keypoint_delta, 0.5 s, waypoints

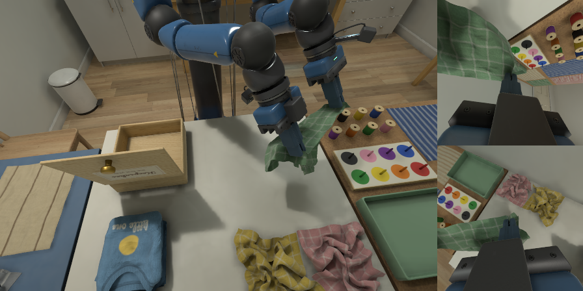R 152 361 246, 45 79 -42, -68 0 -73, 2. L 284 362 388, 46 78 -42, 68 -1 73, 2. Base. Camera 609, -3 81 58, 100 4 0

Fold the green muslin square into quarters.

R439554557497500498503500504 L439554556503501504497501497 B500500500
